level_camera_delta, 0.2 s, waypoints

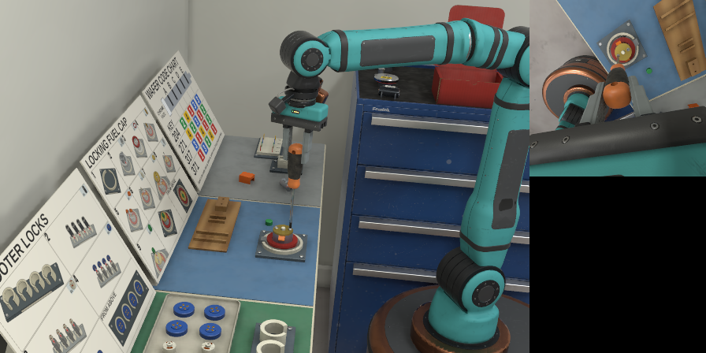R 101 596 1433, 0 100 -2, -91 0 42, 31. Camera 1627, 2 41 91, 100 -5 0

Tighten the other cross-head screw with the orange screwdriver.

R500499500501433500490
